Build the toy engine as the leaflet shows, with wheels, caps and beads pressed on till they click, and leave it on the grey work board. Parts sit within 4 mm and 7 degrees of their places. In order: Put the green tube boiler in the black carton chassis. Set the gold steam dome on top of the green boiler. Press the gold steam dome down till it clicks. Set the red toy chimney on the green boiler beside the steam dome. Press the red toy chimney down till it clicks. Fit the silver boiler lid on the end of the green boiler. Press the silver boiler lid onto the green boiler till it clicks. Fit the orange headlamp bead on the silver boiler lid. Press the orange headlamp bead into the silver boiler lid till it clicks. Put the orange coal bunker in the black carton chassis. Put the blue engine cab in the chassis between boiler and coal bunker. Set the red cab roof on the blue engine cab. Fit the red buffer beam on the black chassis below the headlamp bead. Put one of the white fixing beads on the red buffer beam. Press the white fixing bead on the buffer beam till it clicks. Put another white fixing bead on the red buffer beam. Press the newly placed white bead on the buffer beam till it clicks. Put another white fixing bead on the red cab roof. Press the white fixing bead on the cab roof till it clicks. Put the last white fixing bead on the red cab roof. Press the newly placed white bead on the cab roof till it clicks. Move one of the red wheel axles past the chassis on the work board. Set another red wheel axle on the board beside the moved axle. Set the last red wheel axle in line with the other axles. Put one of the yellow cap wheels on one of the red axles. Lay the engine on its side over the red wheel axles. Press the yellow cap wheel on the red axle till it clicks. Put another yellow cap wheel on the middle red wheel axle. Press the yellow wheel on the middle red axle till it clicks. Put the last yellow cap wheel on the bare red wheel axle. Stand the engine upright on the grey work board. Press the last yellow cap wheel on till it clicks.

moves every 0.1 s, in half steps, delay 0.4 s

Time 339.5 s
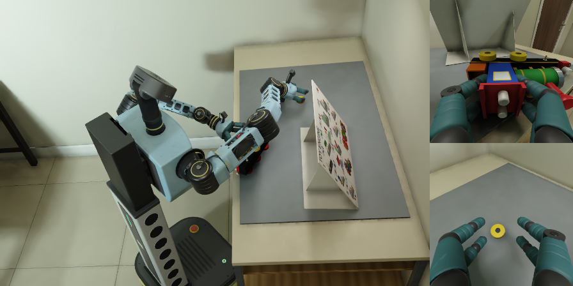C546 R550834639555562556572499430051t519466631i519534631m481534631r481466631e505779534 L487843581579519442442497419038t519527631i519473630m481473631r481527631e373822642

R501500498
hold
hold
hold
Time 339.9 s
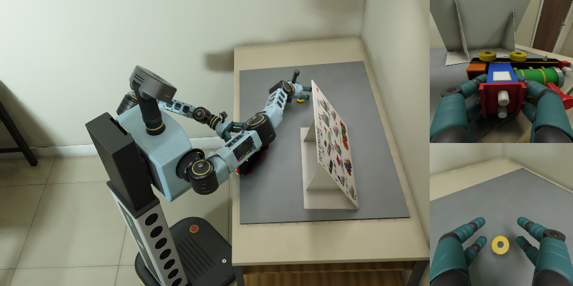C546 R553838645548558565581500441051t519466631i519534631m481534631r481466631e502788538 L487843581579519442442497419038t519527631i519473630m481473631r481527631e373822642

hold
hold
hold
R496498495
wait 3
R496508495
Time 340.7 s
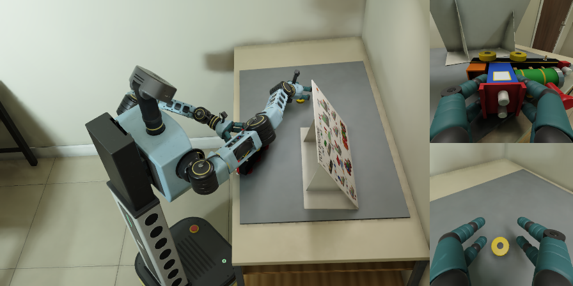C546 R554838645548557566581500441051t519466631i519534631m481534631r481466631e502788538 L487843581579519442442497419038t519527631i519473630m481473631r481527631e373822642

R495518494
R493534492
R495542494t500506500i500494500m500494500r500506500
R496538495502502501500t500512500i500488500m500488500r500512500
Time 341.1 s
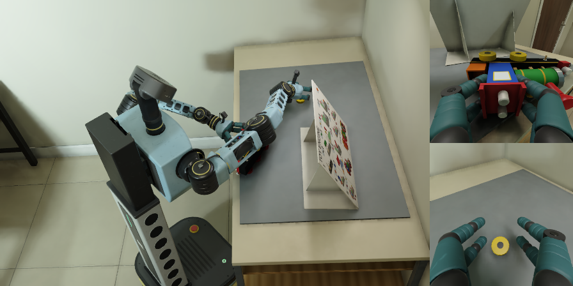C546 R554838645548557566581500441051t519466631i519534631m481534631r481466631e503788537 L487843581579519442442497419038t519527631i519473630m481473631r481527631e373822642

R498526496t500512500i500488500m500488500r500512500
R498514496t500511500i500489500m500488500r500511500
R498506496500500500500t500503499i500495499m500495499r500505499
Rt500504498i500492497m500490497r500509497
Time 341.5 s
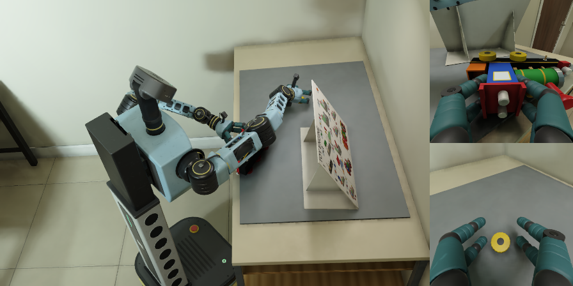C546 R553843644548557566581500441047t519469631i519532631m481532631r481468631e503790537 L487843581579519442442497419038t519527631i519473630m481473631r481527631e373822642

R498502496t500504498i500490496m500487496r500513496
Rm500487496r500513496
Rt500503499i500495498
hold
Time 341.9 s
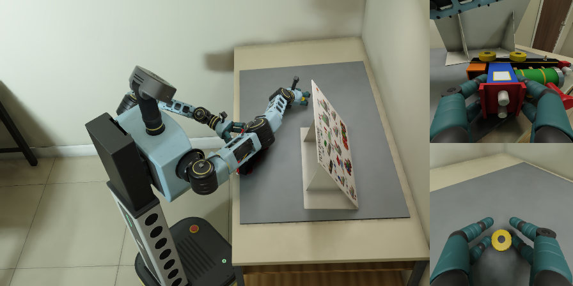C546 R553845644549557566580500441024t519480631i519520631m481525632r481475632e502792538 L487843581579519442442497419038t519527631i519473630m481473631r481527631e373822642

hold
hold
hold
hold
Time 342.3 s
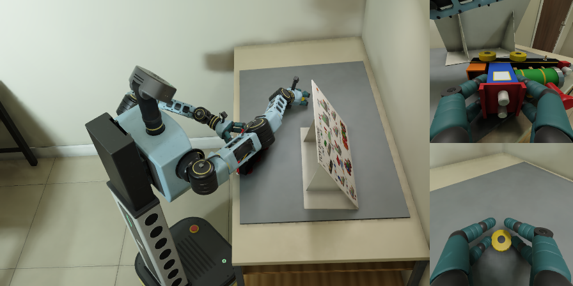C546 R553846644548557566581500441011t519484629i519512627m481524631r481476631e502792538 L487843581579519442442497419038t519527631i519473630m481473631r481527631e373822642

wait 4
R500494497
R499484494500498500500
R494470488500494500500
R488456476502488501500
R470450453502476501500
R457448428502464501500e566428399
R439452404500456503500
R426458389500454503500
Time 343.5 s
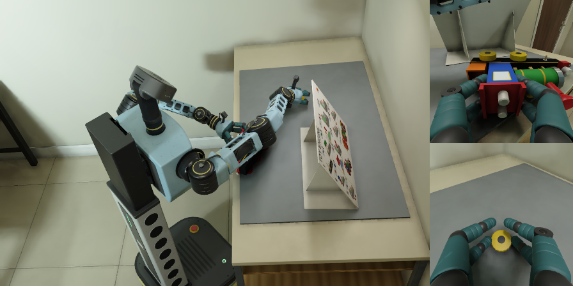C546 R553843644547558567582500442011t519484629i519512627m481524631r481476631e503791537 L487843581579519442442497419038t519527631i519473630m481473631r481527631e373822642

R417462380500452503500
R411464378500452503500
R410466377499454504500e516464365
R410468380499454504500e509484364
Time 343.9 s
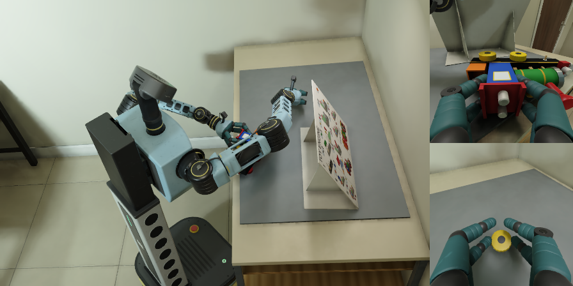C546 R546835633534557575591501458011t519484629i519512627m481524631r481476631e513780523 L487843581579519442442497419038t519527631i519473630m481473631r481527631e373822642

R409470382499454502500
R409468384499454502500
R408470386500454500500
R408470386499452502500
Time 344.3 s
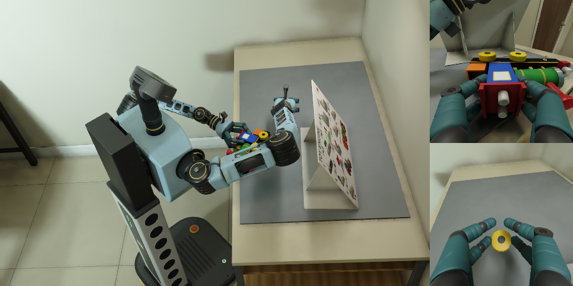C546 R532829614514557581598502482011t519484629i519512627m481524631r481476631e519772500 L487843581579519442442497419038t519527631i519473630m481473631r481527631e373822642

R408474386500452500500
R410476387500452500500
R410478387500450500500
R411482388500450500500
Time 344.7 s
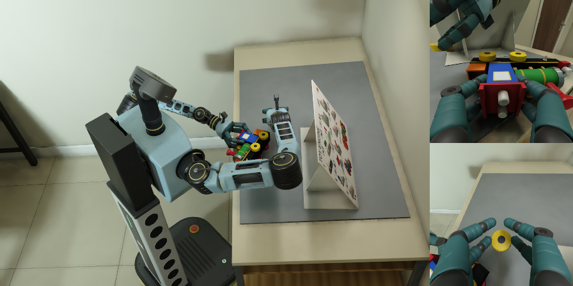C546 R518824595494557582600502506011t519484629i519512627m481524631r481476631e519773478 L487843581579519442442497419038t519527631i519473630m481473631r481527631e373822642

R411490388500446500500
R416500392500446500500
R428512406500446500500
R440524423500452500500
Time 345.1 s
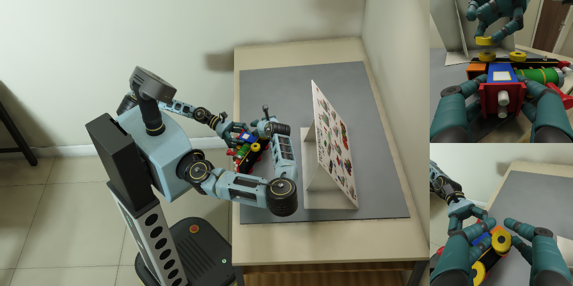C546 R504821576474558577595501532011t519484629i519512627m481524631r481476631e514781459 L487843581579519442442497419038t519527631i519473630m481473631r481527631e373822642

R461526448500462500500
R477524468500474500500
R489516484
hold
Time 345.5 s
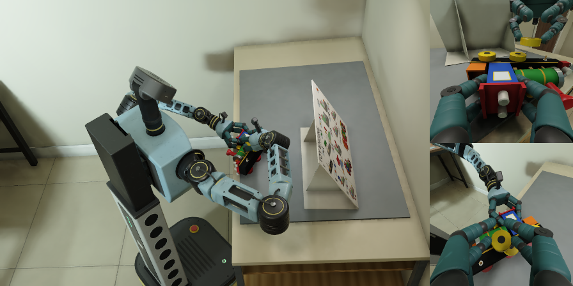C546 R491821559453558567582500557011t519484629i519512627m481524631r481476631e507786447 L487843581579519442442497419038t519527631i519473630m481473631r481527631e373822642

R497502498
hold
hold
hold
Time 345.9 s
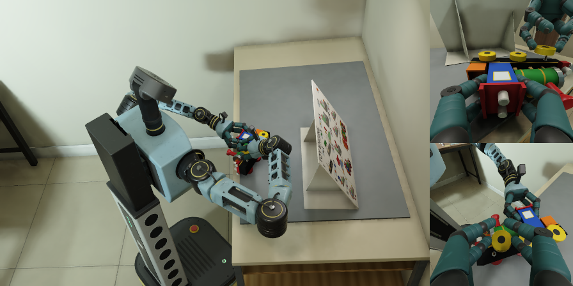C546 R487825554444557560573500568011t519484629i519512627m481524631r481476631e505788445 L487843581579519442442497419038t519527631i519473630m481473631r481527631e373822642

hold
hold
hold
hold
R497500500
R498500503
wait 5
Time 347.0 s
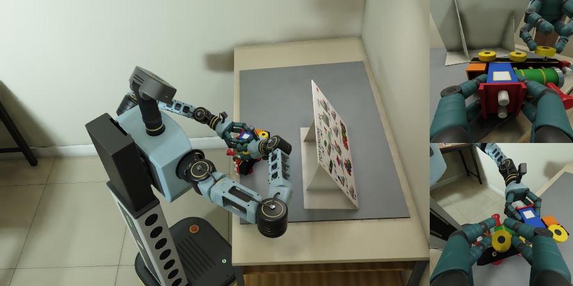C546 R487825554444558560573500568011t519484629i519512627m481524631r481476631e505788446 L487843581579519442442497419038t519527631i519473630m481473631r481527631e373822642

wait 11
R497500490
R500500480502500501500
R501498468503500502500
R500498463
R500498470503498502500
R499500482
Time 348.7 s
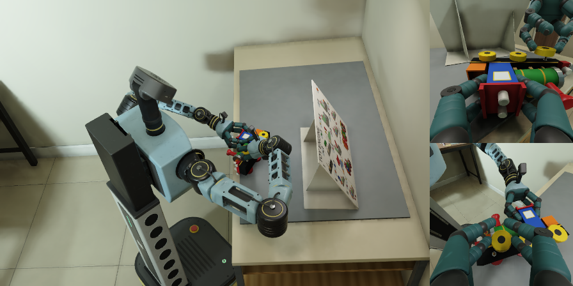C546 R487825554444558560573500568011t519484629i519512627m481524631r481476631e505788446 L487843581579519442442497419038t519527631i519473630m481473631r481527631e373822642

R499504492
R498508496
R498512499
R498516499
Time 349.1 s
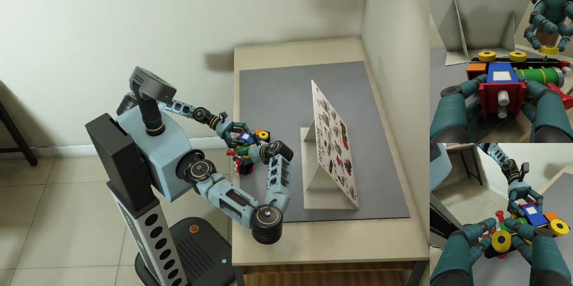C546 R487825548443556561573500568011t519484629i519512627m481524631r481476631e501789441 L487843581579519442442497419038t519527631i519473630m481473631r481527631e373822642

R497516500
R497514500
R497510500
hold
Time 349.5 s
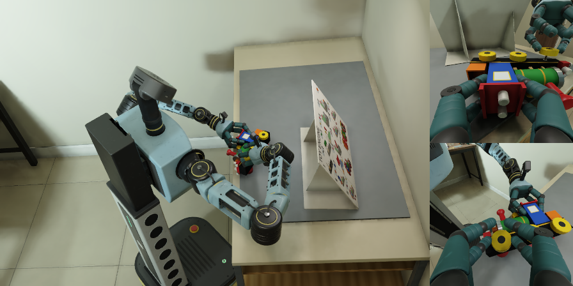C546 R487826548443555561573500569011t519484629i519512627m481524631r481476631e500789440 L487843581579519442442497419038t519527631i519473630m481473631r481527631e373822642

hold
hold
hold
R498498499
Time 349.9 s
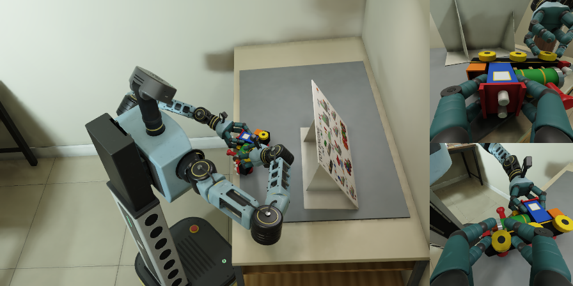C546 R487829548443555561573500569011t519484629i519512627m481524631r481476631e501789441 L487843581579519442442497419038t519527631i519473630m481473631r481527631e373822642

hold
Rt500499500i500502501m500489497r500511497
Rt500494501i500508502m500496498r500505498
Rt500488502i500515503m500503500r500497500
Rt500487502i500516503m500505500r500495500
Rm500505500r500495500
hold
